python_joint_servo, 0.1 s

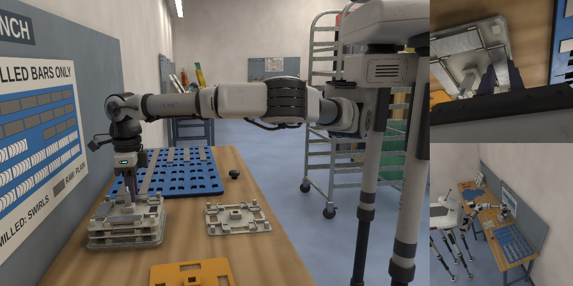R joints -62 105 98 75 73 86 -26, 796 252 66, 0 0 -100, 25 -97 0, 24. Torso joints 578. Base. Camera 462 926 377, 17 -95 -24, -99 -17 -3
arm.servo_j([-1.076, 1.826, 1.716, 1.303, 1.281, 1.503, -0.456])
arm.gripper.move(0.024)
torso.move(0.578)
base.move(0.000, 0.000, 0.000)

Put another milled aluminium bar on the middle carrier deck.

arm.gripper.move(0.039)
